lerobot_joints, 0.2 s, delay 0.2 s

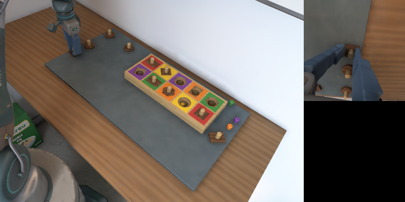R joints -25 33 93 0 54 48, 557 250 35, -1 0 -100, 38 92 0, 26. Torso joints 27. Base. Camera 17 -361 659, 58 24 -78, 48 -88 9
{"j1.pos": -25.3, "j2.pos": 32.9, "j3.pos": 92.9, "j4.pos": 0.2, "j5.pos": 54.3, "j6.pos": 47.6, "grip.pos": 29, "t1.pos": 27.1, "forward.pos": 0.0, "left.pos": 0.0, "turn_left.pos": 0.0}

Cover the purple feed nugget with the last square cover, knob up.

{"j1.pos": -25.3, "j2.pos": 33.0, "j3.pos": 92.8, "j4.pos": 0.2, "j5.pos": 54.3, "j6.pos": 47.6, "grip.pos": 14, "t1.pos": 27.1, "forward.pos": 0.1, "left.pos": -0.1, "turn_left.pos": 0.0}
